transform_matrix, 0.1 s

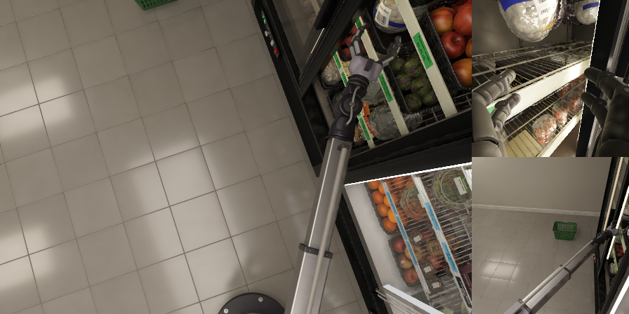R 265 -1289 1219, 2 -100 0, 100 2 0, 87, tips 19 -52 147, 18 51 147, -18 51 147, -18 -51 147. Camera 434 -648 2219, 6 -12 -99, -90 -44 0
matrix: -0.001 1.000 0.019 0.265 -0.001 0.019 -1.000 -1.289 -1.000 -0.001 0.001 1.219; gripper: 0.087; thumb: 0.019 -0.052 0.147; index: 0.018 0.051 0.147; middle: -0.018 0.051 0.147; ring: -0.018 -0.051 0.147

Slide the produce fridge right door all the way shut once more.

matrix: -0.001 1.000 0.024 0.269 0.000 0.024 -1.000 -1.289 -1.000 -0.001 0.000 1.219; gripper: 0.085; thumb: 0.019 -0.048 0.147; index: 0.018 0.050 0.147; middle: -0.018 0.049 0.147; ring: -0.018 -0.049 0.147
